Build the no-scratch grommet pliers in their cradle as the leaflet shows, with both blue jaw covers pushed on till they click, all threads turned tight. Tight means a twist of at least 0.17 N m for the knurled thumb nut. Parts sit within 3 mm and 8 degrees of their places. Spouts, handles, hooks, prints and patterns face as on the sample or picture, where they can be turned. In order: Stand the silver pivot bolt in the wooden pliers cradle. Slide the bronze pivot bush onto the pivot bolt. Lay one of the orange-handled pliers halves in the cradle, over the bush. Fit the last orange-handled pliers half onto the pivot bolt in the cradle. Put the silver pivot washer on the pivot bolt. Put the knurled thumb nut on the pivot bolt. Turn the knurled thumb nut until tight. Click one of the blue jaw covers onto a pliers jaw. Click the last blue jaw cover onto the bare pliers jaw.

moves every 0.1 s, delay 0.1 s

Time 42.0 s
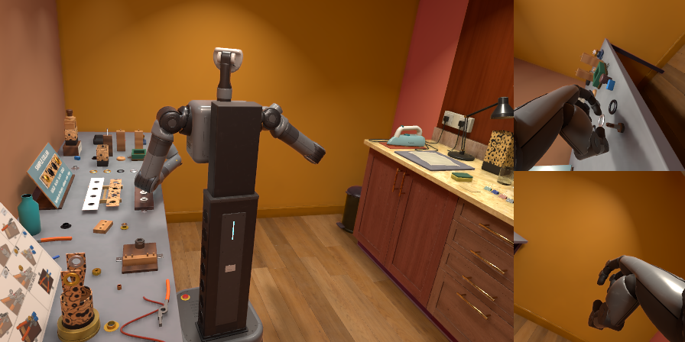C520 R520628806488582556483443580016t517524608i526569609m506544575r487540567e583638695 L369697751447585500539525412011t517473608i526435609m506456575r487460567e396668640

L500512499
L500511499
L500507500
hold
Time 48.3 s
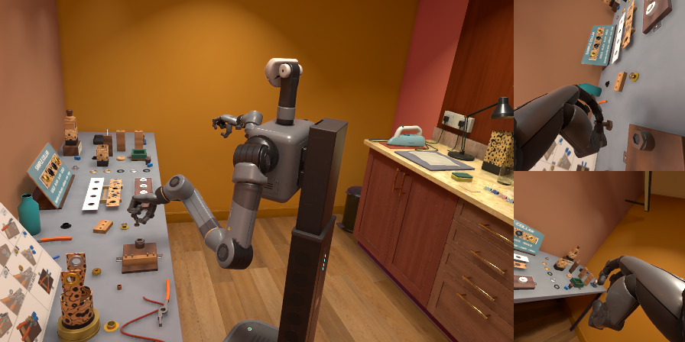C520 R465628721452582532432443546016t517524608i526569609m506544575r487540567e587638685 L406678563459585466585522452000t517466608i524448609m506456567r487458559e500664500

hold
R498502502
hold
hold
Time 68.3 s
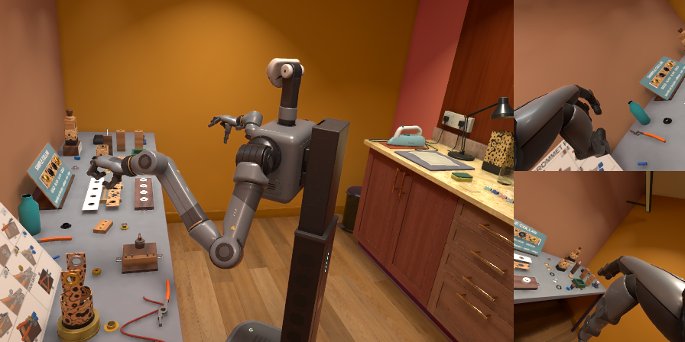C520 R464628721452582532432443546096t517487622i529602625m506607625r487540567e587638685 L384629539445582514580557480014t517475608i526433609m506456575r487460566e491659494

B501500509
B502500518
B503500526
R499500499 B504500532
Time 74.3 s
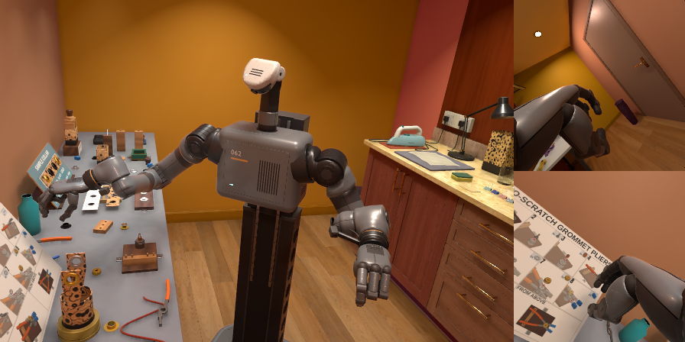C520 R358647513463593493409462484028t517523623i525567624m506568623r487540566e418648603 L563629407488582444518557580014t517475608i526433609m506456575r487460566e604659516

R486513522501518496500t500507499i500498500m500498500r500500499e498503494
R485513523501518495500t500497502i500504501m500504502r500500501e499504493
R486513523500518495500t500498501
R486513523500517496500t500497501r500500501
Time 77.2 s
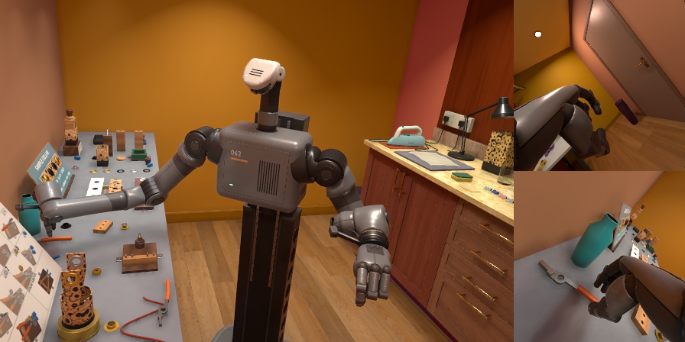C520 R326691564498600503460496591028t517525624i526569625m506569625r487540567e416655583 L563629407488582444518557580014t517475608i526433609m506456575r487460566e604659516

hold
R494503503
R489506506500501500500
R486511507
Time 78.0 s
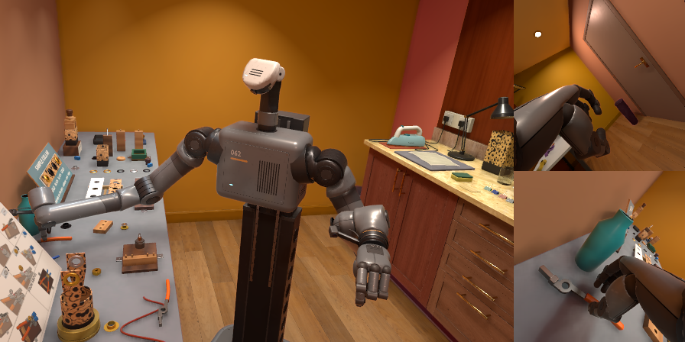C520 R320698567499600504462496592028t517525624i526569625m506569625r487540567e413652579 L563629406488582444518557580014t517475608i526433609m506456575r487460566e604659516

R500511500
R501507500
hold
hold
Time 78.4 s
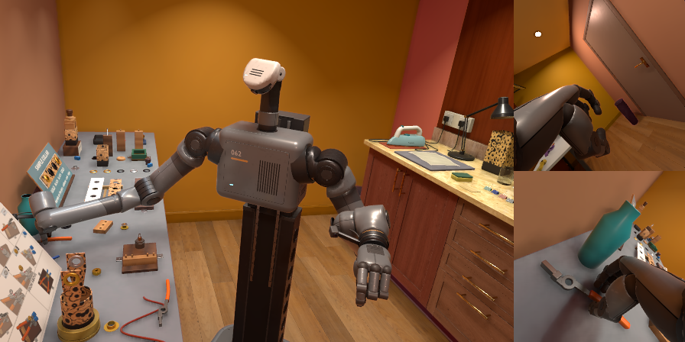C520 R320701567499600504462496592027t517525624i526569625m506569625r487540567e413653579 L563629407487582444518557580014t517475608i526433609m506456575r487460566e604659516

R500502501
Rt500502500i500497500m500497500
Rt500505500i500495500m500495500
Ri500495500m500494500
Rt500505500i500495500m500494500
Rt500505500i500495500m500494500
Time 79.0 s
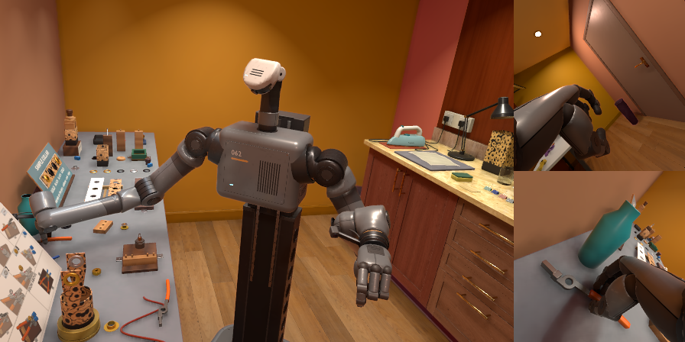C520 R320701566499600504462496592020t517528624i525565625m506564625r487540567e413653579 L563629406487582444518557580014t517475608i526433609m506456575r487460566e604659516

Rt500505500i500495500m500494500
Rt500506500i499495500m500494500
Rt500507500i499494500m500494500
Rt500507500i499494500m500499500
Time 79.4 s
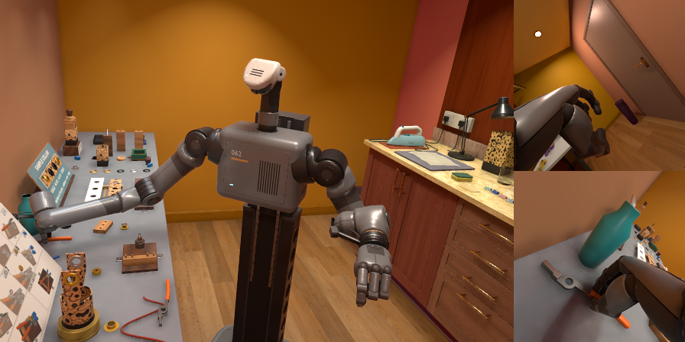C520 R320701566499600504462496592009t517531625i524558625m506557625r487540567e413653579 L563629406487582444518557580014t517475608i526433609m506456575r487460566e604659516

Rt500503499i499494500m500500499
R500503501t501508498i500497499m500496498
Rt501515495i500495497m500492497r500500498
Rt502522493i499492496m500490496r500500497
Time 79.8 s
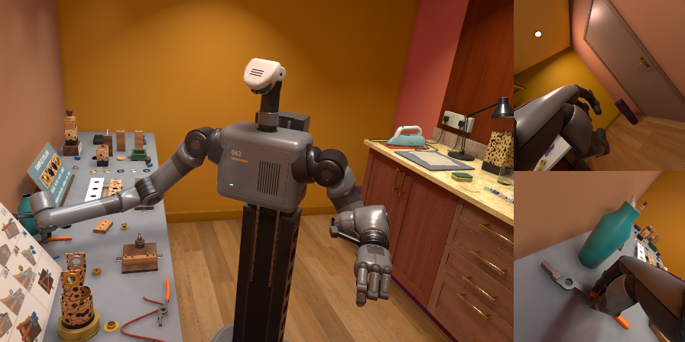C520 R320701566498600504462496592007t516532625i524556625m506555625r487540566e413653579 L563629406487582444518557580014t517475608i526433609m506456575r487460566e604659516

Rt503523492i499491496
Rm500490495r500500497
Rr500500497
hold
Rr500500497
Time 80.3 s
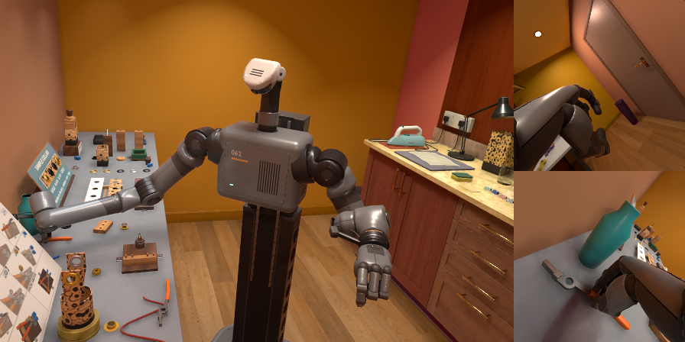C520 R320701566499600504462496592005t516533624i524556625m506555625r487541562e413653579 L563629406487582444518557580014t517475608i526433609m506456575r487460566e604659516

hold
R500501501
R500496501i499490496r500501497
R500489501
R500478500
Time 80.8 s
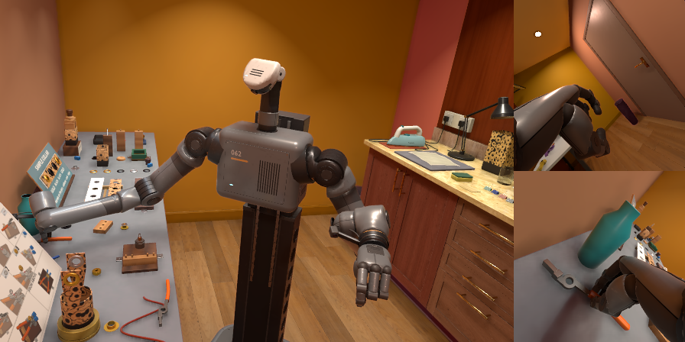C520 R320700567499600504462496592005t517534624i524556625m506555625r487541558e413653579 L562629406488582444518557580014t517475608i526433609m506456575r487460566e604659516

R501469500500499500500
R503459500500495500500r500501499e499495515
R505456501500490500500
R507465502500485500500
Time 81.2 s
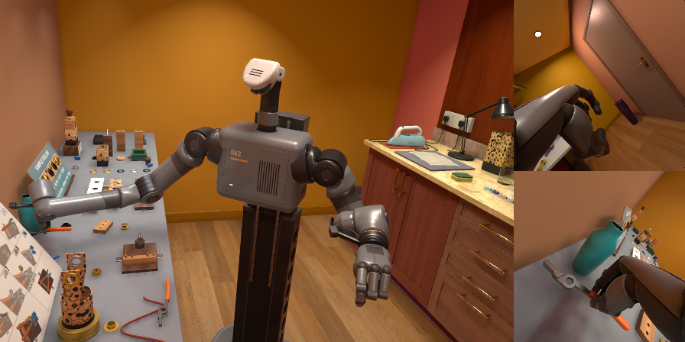C520 R321685567498600504457496590005t517534624i524556625m506555625r487542557e413651585 L563629406488582444518557580014t517475608i526433609m506456575r487460566e604659516

R509479502500483500500
R509490501500482500500
R509495501499481499500
R509498501499481499500
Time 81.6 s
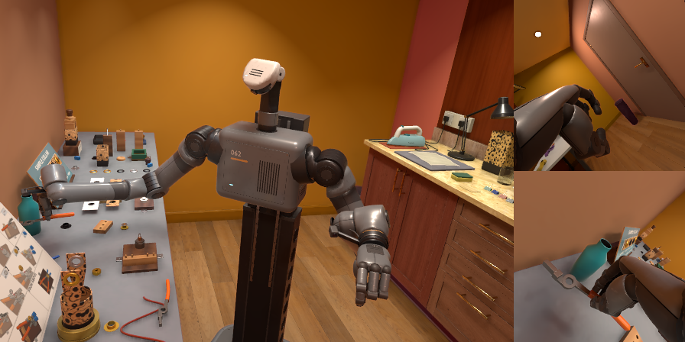C520 R324677567497600504435495576005t517534624i524556625m506555625r486542556e418652595 L563629407488582444518557580014t517475608i526433609m506456575r487460566e604659516

R509499501500481500500
R510500501500481500500
R510500501500482500500e516497523
R509500501499482500500
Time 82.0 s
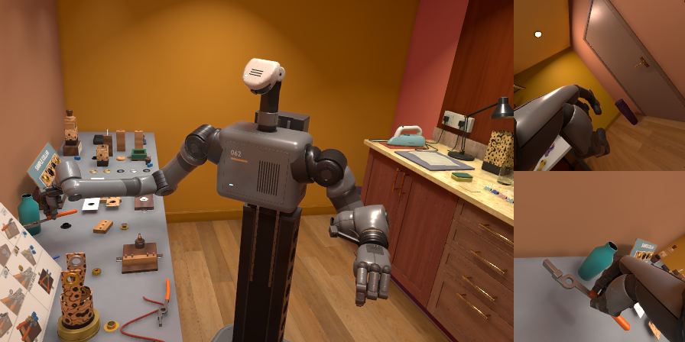C520 R328677568497600503418496557005t517534624i524556625m506555625r486542556e423652602 L563629407488582444518557580014t517475608i526433609m506456575r487460566e604659516

R509499502499481500500
R509499502500481500500
R509499501500482500500
R509499501499482500500
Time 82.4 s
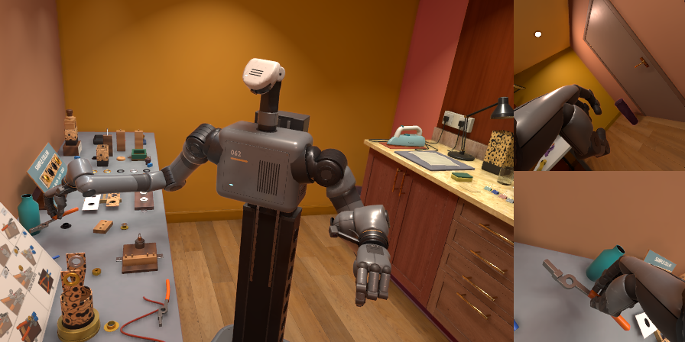C520 R332677568496600502404496528005t517534624i524556625m506555625r486542556e431650613 L563629407488582444518557580014t517475608i526433609m506456575r487460566e604659516

R509500502499481500500
R509500502500481500500
R509499502500482500500
R509499501499482500500e511488517
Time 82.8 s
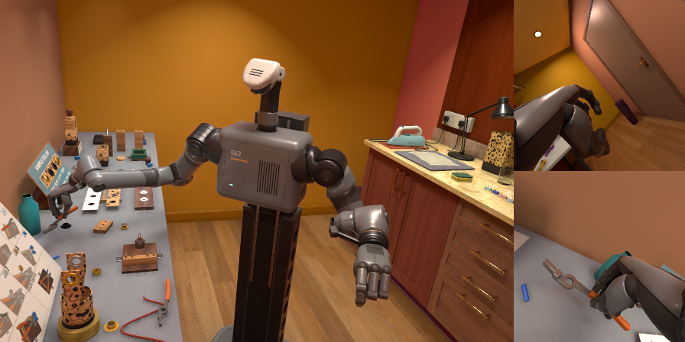C520 R336677569496600501400496499005t517534624i524556625m506555625r486542556e437647621 L563629407488582444518557580014t517475608i526433609m506456575r487460566e604659516

R509499501499482500500
R509500502500481500500
R509500502500481500500
R509499502500482499500
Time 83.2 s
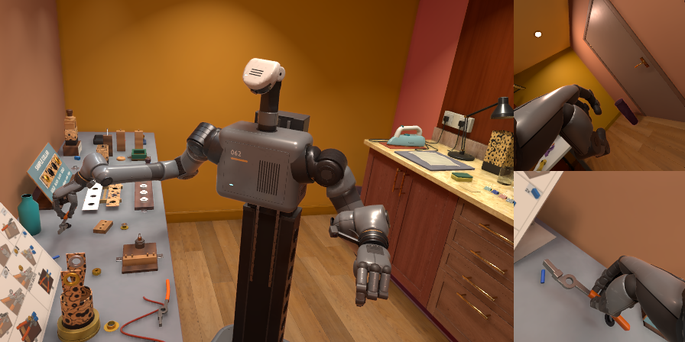C520 R339677570496600499403496475005t517534624i524556625m506555625r486542556e439643626 L563629407488582444518557580014t517475608i526433609m506456575r487460566e604659516

R509499501500482499500
R509499501499481500500
R509499502499481500500
R508499502500482500500
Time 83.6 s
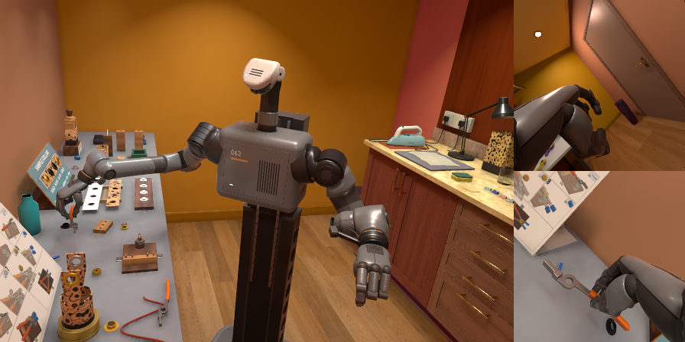C520 R344677570497600498416496445005t517534624i524556625m506555625r486542556e442635633 L563629406488582444518557580014t517475608i526433609m506456575r487460566e604659516

R508500502500482500500
R509499502500481500500e501500500
R509499501500481500500e500506497
R509500501500481499500e497500499
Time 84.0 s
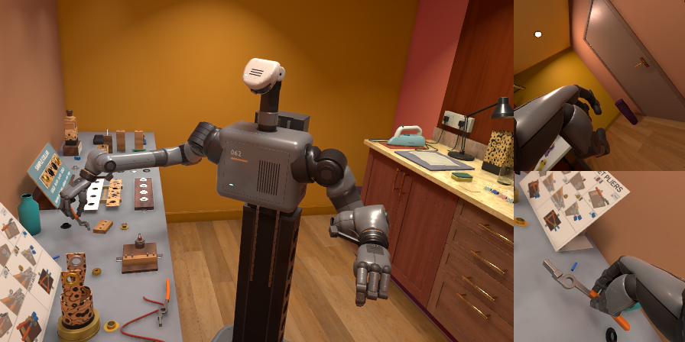C520 R347677571497600497435496424005t517534624i524556625m506555625r486542556e442633634 L563629407488582444518557580014t517475608i526433609m506456575r487460566e604659516

R509500501500481499500
R508499501500481500500
R508499502500482500500
R509499501500482500500
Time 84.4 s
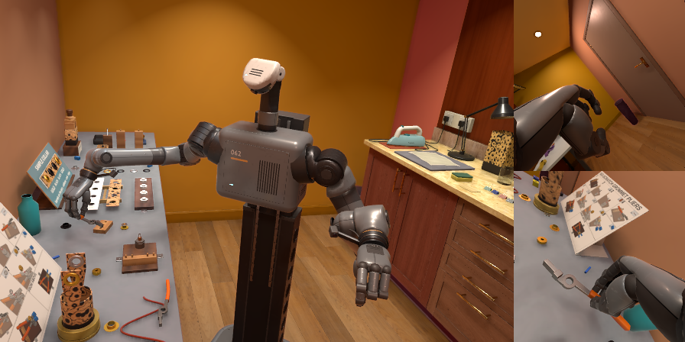C520 R351677571498600497456496410005t517534624i524556625m506555625r486542556e440632634 L563629407488582444518557580014t517475608i526433609m506456575r487460566e604659516

R509500501500481499500
R509499501500481499500
R508499501500481500500
R508500501500481500500
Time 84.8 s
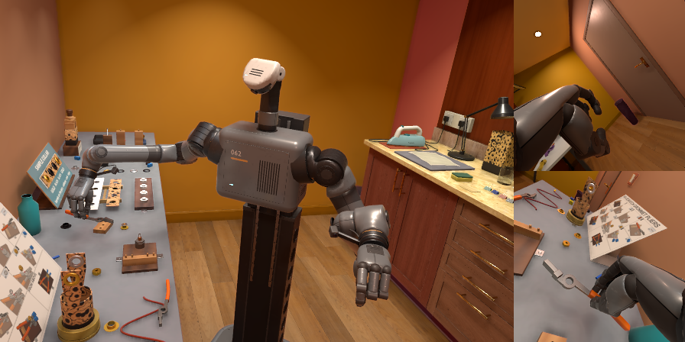C520 R355677572500600496487496401005t517534624i524556625m506555625r486542556e436630633 L563629407488582444518557580014t517475608i526433609m506456575r487460566e604659516

R509500501500481500500
R509500501500482499500
R509499501500482499500
R509499501501481500500
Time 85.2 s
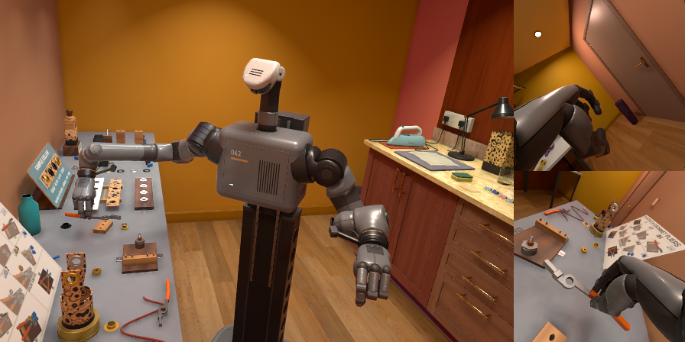C520 R359677573501600496515496401005t517534624i524556625m506555625r486542556e432629632 L563629407487582444518557580014t517475608i526433609m506456575r487460566e604659516

R509500501501481500500
R508500501500482500500
R508499501500482499500
R509499501500481499500
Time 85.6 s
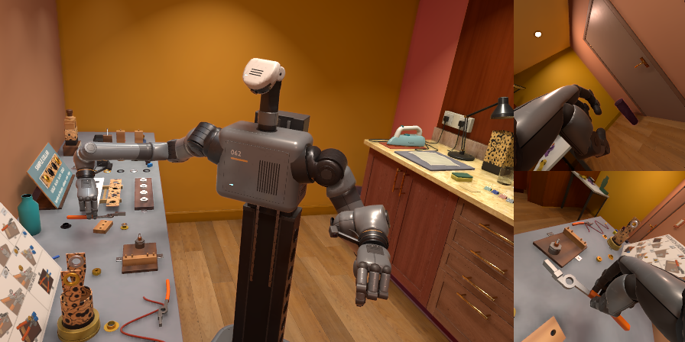C520 R363677573501600497542496410005t517534624i524556625m506555625r486542556e428628630 L563629407488582444518557580014t517475608i526433609m506456575r487460566e604659516

R509499501500481500500e490491499
R509499501500481500500e490486501
R509499501500482500500e490489499
R509499501501482500500t502521493m500489495e491494497
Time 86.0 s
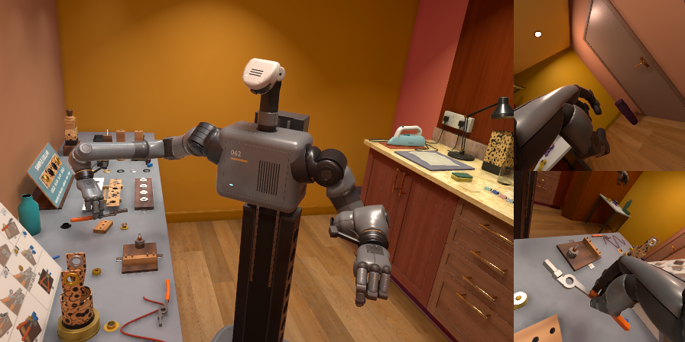C520 R366677574502600497567496426005t517534624i524556625m506555625r486542556e424624630 L563629407488582444518557580014t517475608i526433609m506456575r487460566e604659516

R509499500501481500500e490495496
R509499500500481499500
R509500501500481499500
R508500501500482500500
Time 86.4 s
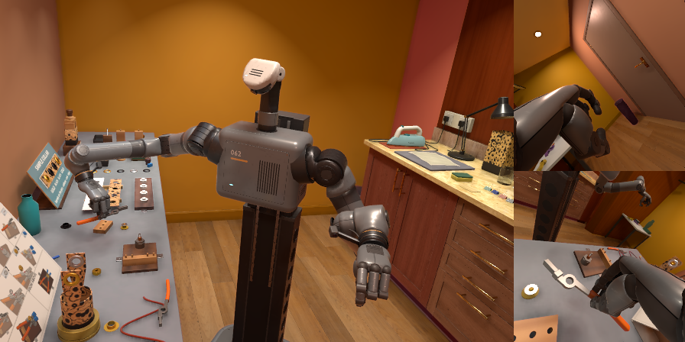C520 R370677574504600499585496447005t517533624i524556625m506555625r486542556e421622628 L563629407488582444518557580014t517475608i526433609m506456575r487460566e604659516

R508499501500483500500e493490499
R507499501500486500500e494489500
R505499501500490500500e496493500
hold
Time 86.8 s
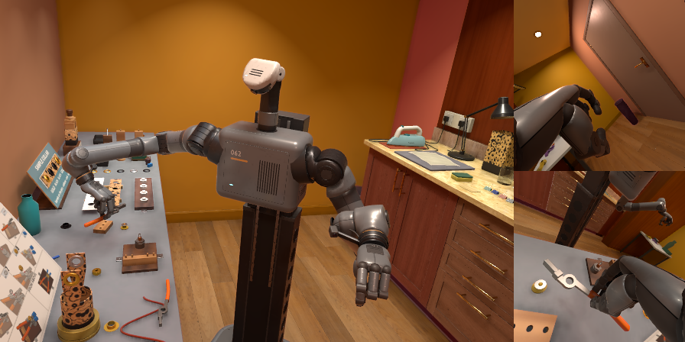C520 R374677575504600499595496469005t517533624i524556625m506555625r486542556e419619628 L563629407488582444518557580014t517475608i526433609m506456575r487460566e604659516

hold
hold
B498500503
B493500510
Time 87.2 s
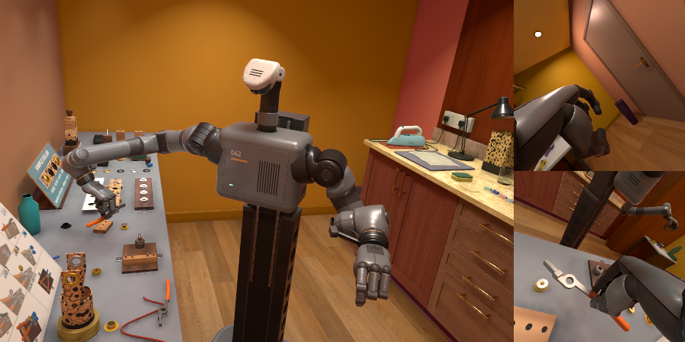C520 R374677575504600499596496471005t517533624i524556625m506555625r486542556e419619628 L563629407488582444518557580014t517475608i526433609m506456575r487460566e604659516

B485500520
R502499501500499500500 L502499502 B477499531
R502499501 L503499503 B470499541
L503499503 B463498549
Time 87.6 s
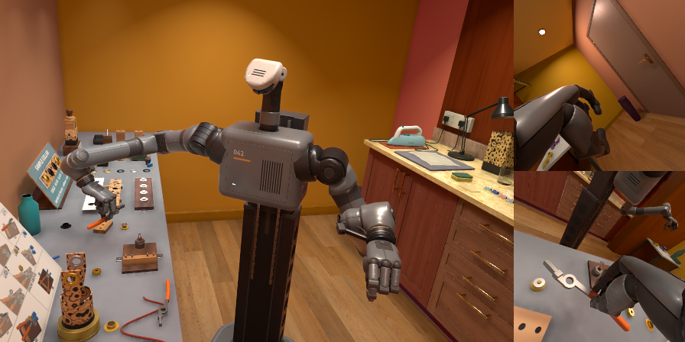C520 R376677571504600500598496479005t517533624i524556625m506555625r486542556e417619627 L576629417492582443512557581014t517475608i526433609m506456575r487460566e612659532

B457498556
R500499500 L501499502 B452497563
B448497568
B445496573
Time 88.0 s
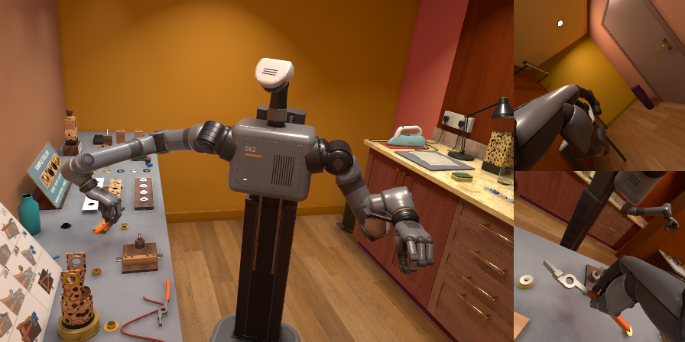C520 R383677564504600501600496497005t517533624i524556625m506555625r486542556e413619626 L609629448502582443497557582014t517475608i526433609m506456575r487460566e622659570

B442496576
L500499501 B440496578
L500499501 B440496578
B441495578
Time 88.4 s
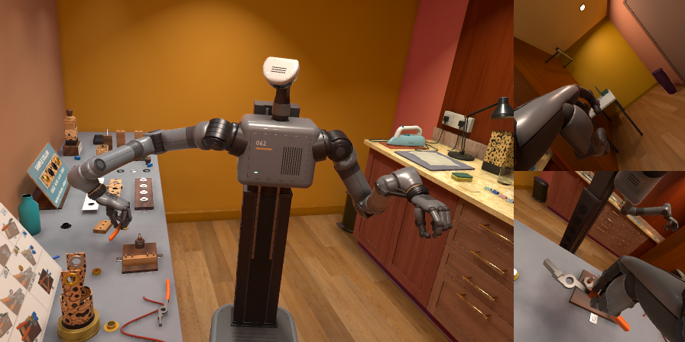C520 R395677557504600502598496520005t517533624i524556625m506555625r486542556e409619624 L641629497515582445478557579014t517475608i526433609m506456575r487460566e626659619

B443496576
R500500499 B445496570
B449496565
B454497560
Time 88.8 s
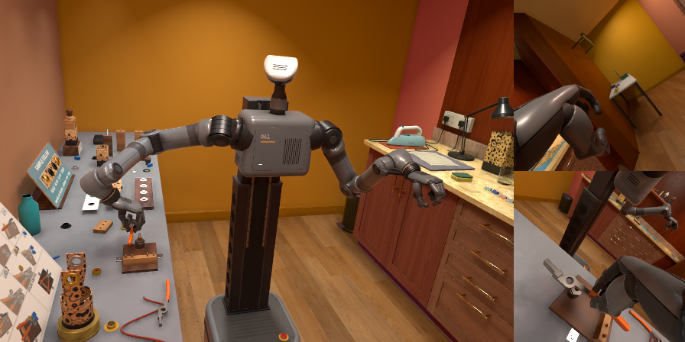C520 R407677553503600502591496542005t517533624i524556625m506555625r486542556e405619621 L660629550527582449461557572014t517475608i526433609m506456575r487460566e618659665

B460497552
L500501497 B466498543
R499500499 L500501497 B472498535
B479499524
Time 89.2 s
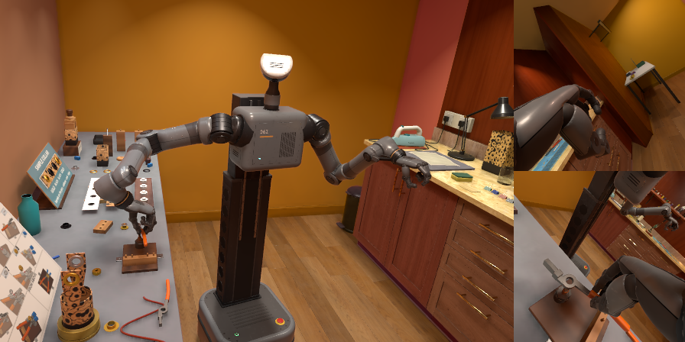C520 R416677551503600503583496555005t517533624i524556625m506555625r486542556e404619619 L666629589535582454450558565014t517475608i526433609m506457575r487460566e608659693

L499500498 B488499515
R500500500 B495499506
hold
hold
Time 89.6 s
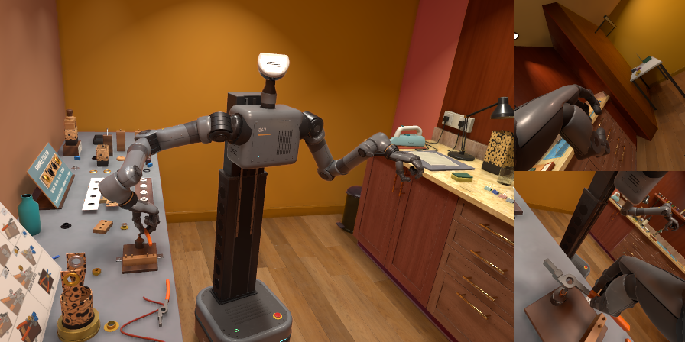C520 R417677552503600503581496558005t517533624i524556625m506555625r486542556e403619620 L666628598537582456448558563014t517475608i526433609m506457575r487460566e605659697

R500499500
hold
hold
hold
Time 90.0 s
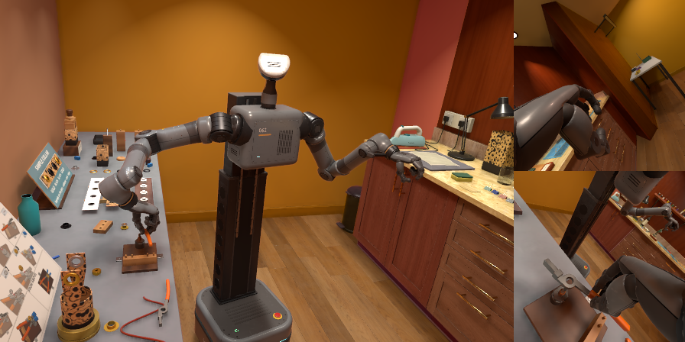C520 R417677552503600503581496558005t517533624i524556625m506555625r486542556e403619619 L666629598537582456448557563014t517475608i526433609m506457575r487460566e605659698

hold
hold
L500500500
R500500500 B500500500
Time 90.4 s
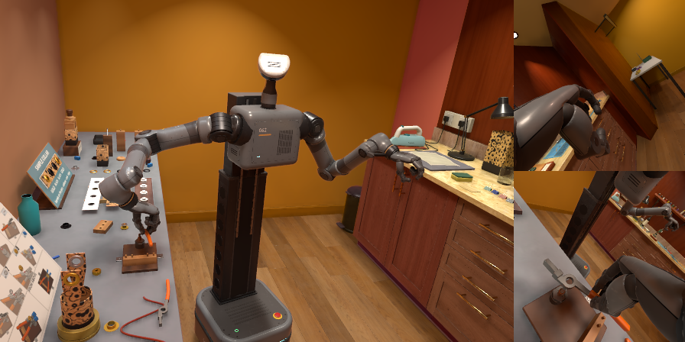C520 R417677552503600503581496559005t517533624i524556625m506555625r486542556e403619619 L666629598537582456448557563014t517475608i526433609m506457575r487460566e605659698

R501505499499499500500
R502510498499498501500
R501509499
R500505499500499500500
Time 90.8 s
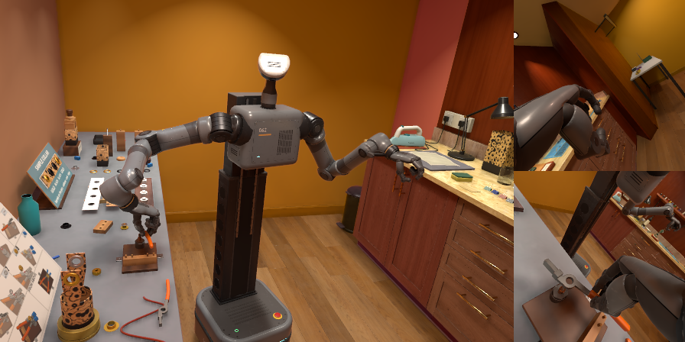C520 R418680551502600502580497560005t517533624i524556625m506555625r486542556e403620618 L666629598537582456448557563014t517475608i526433609m506457575r487460566e605659698

R500502500
hold
R501500500
hold
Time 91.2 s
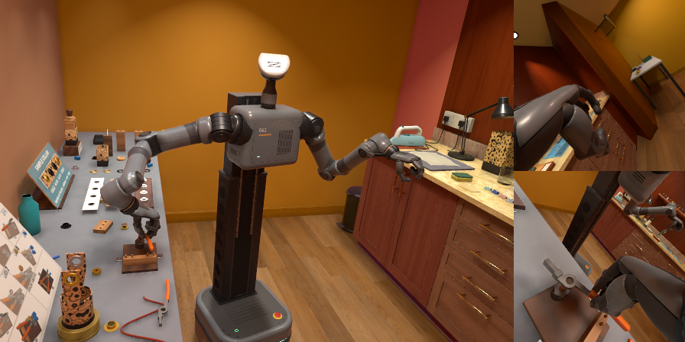C520 R418681551502600502580497560005t517533624i524556625m506555625r486542556e404620618 L666629598537582456448557563014t517475608i526433609m506457575r487460566e605659698

hold
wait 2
R499502502499500500500
R499505502
R500507502499500499500
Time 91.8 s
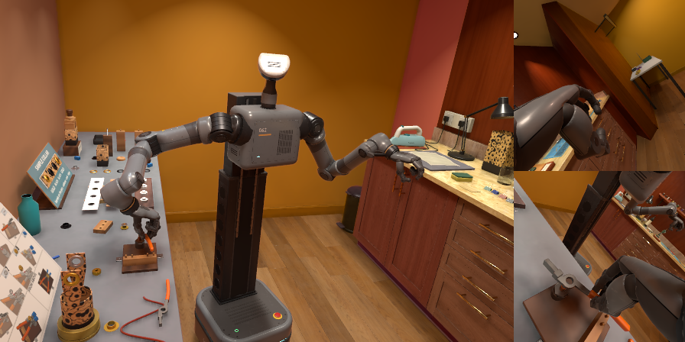C520 R418682551502600501580497560005t517533624i524556625m506555625r486542556e404620618 L666629598537582456448557563014t517475608i526433609m506457575r487460566e605659698

R500507501
R500507500
R500506500
R500506500t502520493i499491497m500489494
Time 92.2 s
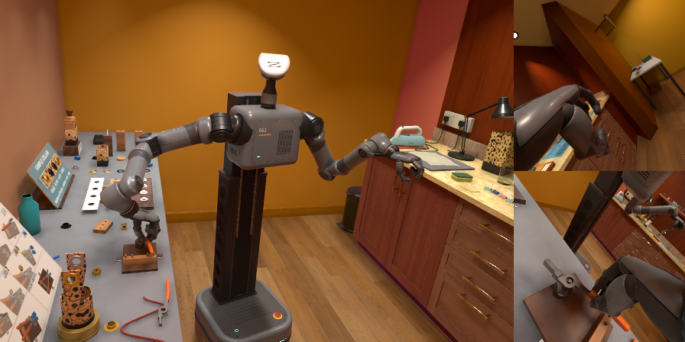C520 R418686551503600501580497561005t517533624i524556625m506555625r486542556e404622619 L666629598537582456448557563014t517475608i526433609m506457575r487460566e605659698

R500507500
R500507500
R500506500
R501506500
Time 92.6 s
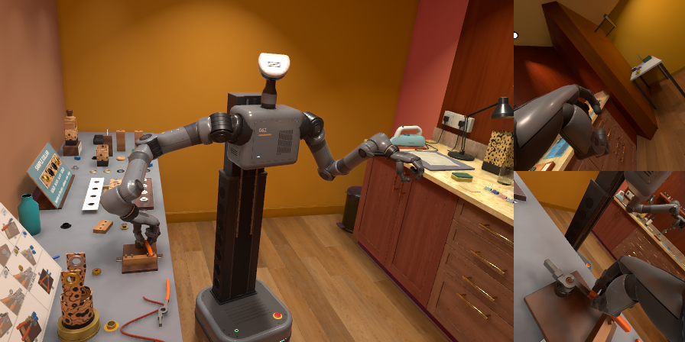C520 R417688551503600501580497560005t517533624i524556625m506554625r486542556e404623618 L666629598537582456448557563014t517475608i526433609m506457575r487460566e605659698

R501506501
R500504501
hold
hold
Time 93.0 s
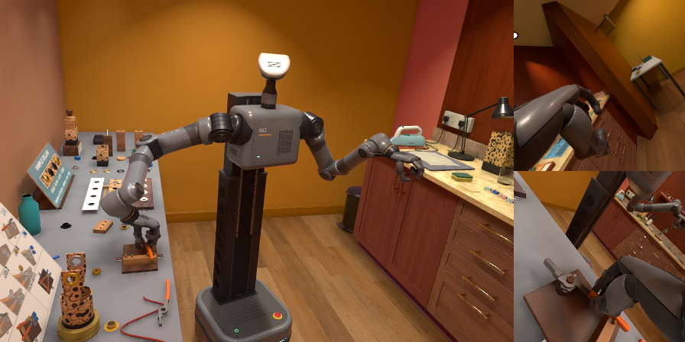C520 R418691552503600501580497560005t517533624i524556625m506554625r486542556e405624618 L666629598537582456448557563014t517475608i526433609m506456575r487460566e605659698

hold
hold
hold
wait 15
Rt501516495i499492497m500491496
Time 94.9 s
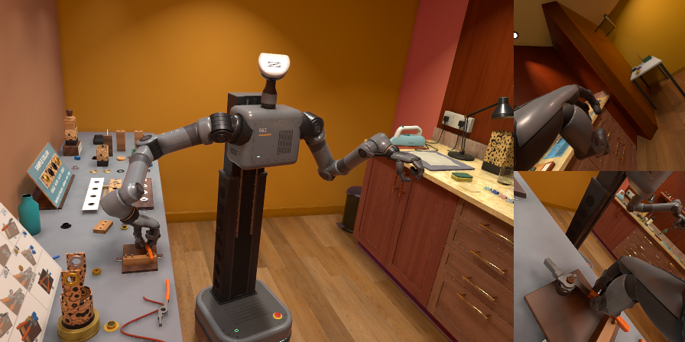C520 R418691552503600501580497560007t517532624i524556625m506555625r486542556e405624618 L666629598537582456448557563014t517475608i526433609m506457575r487460566e605659698

Rt500506498i500497499m500497498
Rt500499500i500501500m500501500
Rt500499500m500501500
Rt500499500i500502500m500502500
Rt500498500i500503500m500502500
Rt500496500i501506500m500506500r500500501
Rt500492499i501510500m500511500r500499505
Rt500495499r500497506
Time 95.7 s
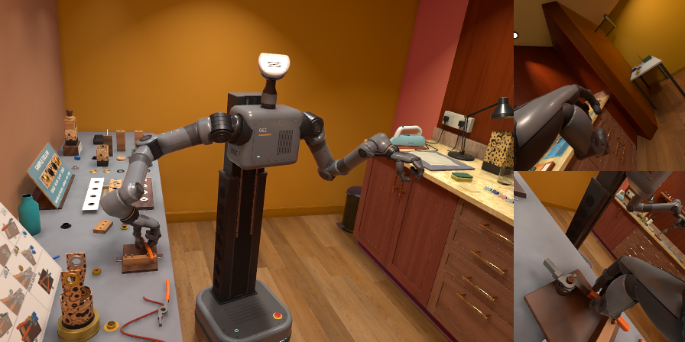C520 R418691552503600501580497560016t517528624i525561625m506560625r486542557e405624618 L666629598537582456448557563014t517475608i526433609m506457575r487460566e605659698

Rr500498507
Rt500501500r500499505
Rt500501500r500500504
hold
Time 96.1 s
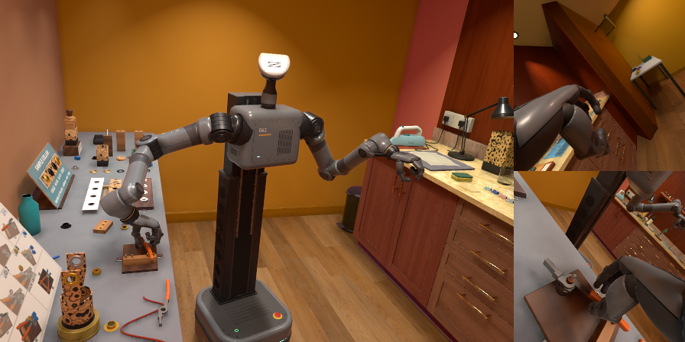C520 R418691552503600501580497560026t517525624i525568625m506568625r487540565e405624618 L666629598537582456448557563014t517475608i526433609m506457575r487460566e605659698

R500499500
R500498500
R500494500
R500489500
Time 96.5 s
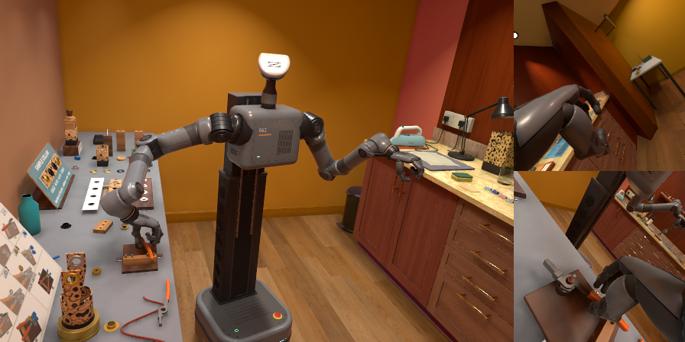C520 R418689551503600501580497560026t517525624i525568625m506568625r487540566e405623618 L666629598537582456448557563014t517475608i526433609m506456575r487460566e605659698

R500482500
R500476500
R500476500
R500479500e497491502
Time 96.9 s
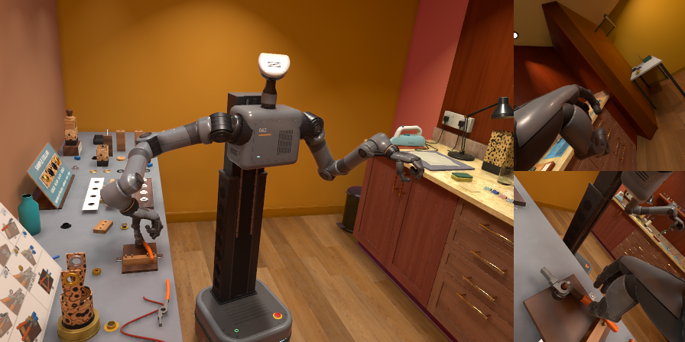C520 R418680552503600500580497561026t517525624i525568625m506568625r487540566e404621620 L666629598537582456448557563014t517475608i526433609m506457575r487460566e605659698

R500488500e498493501
R500496500
hold
hold
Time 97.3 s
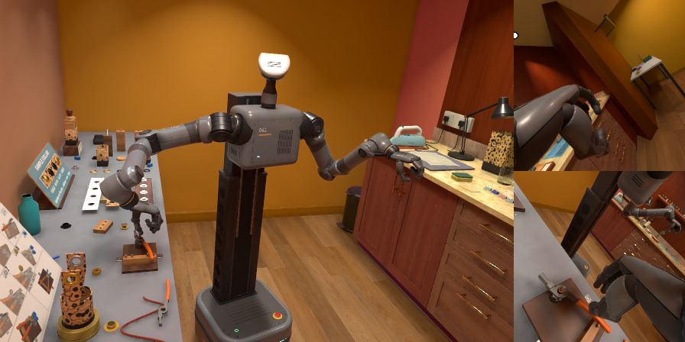C520 R418677552503600501580497561026t517525624i525568625m506568625r487540566e403619620 L666629598537582456448557563014t517475608i526433609m506457575r487460566e605659698

B500500499
B496500491
B489500474
B482501454
R497500504499501500500 L497497502 B478501441
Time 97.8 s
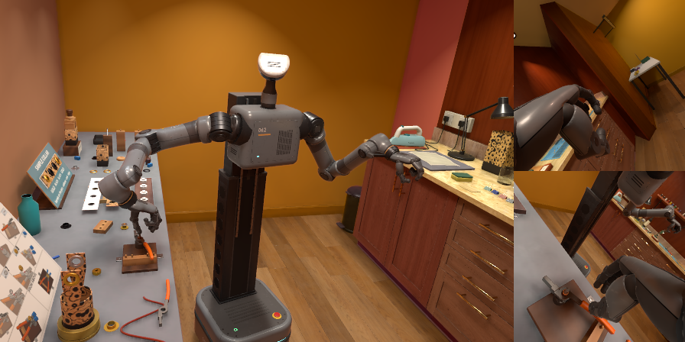C520 R412677558503600501582497557026t517525624i525568625m506568625r487540566e399619630 L662629593534582454450557565014t517475608i526433609m506457575r487460566e605659695

B477501439
B479501446
L502502499 B484501460
B492501479
